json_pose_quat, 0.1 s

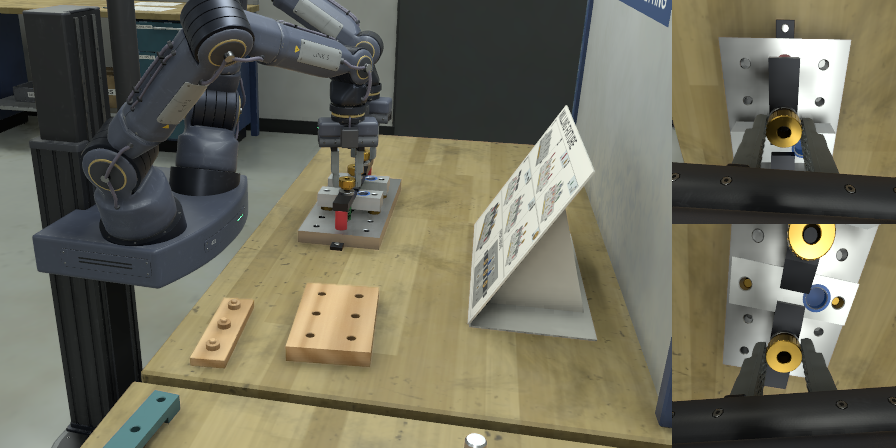R 433 -8 106, 0 1 -100, 94 33 0, 32. L 423 188 107, 0 1 -100, 100 -2 0, 32. Base. Camera 741 -1312 559, -23 90 -38, 97 25 1
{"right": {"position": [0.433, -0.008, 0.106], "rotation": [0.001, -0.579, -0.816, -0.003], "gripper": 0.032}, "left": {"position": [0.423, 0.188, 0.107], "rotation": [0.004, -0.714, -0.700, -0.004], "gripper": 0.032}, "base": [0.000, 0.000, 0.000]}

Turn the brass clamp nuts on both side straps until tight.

{"right": {"position": [0.432, -0.009, 0.106], "rotation": [-0.001, -0.764, -0.645, -0.001], "gripper": 0.019}, "left": {"position": [0.423, 0.188, 0.106], "rotation": [0.001, -0.866, -0.500, 0.000], "gripper": 0.019}}
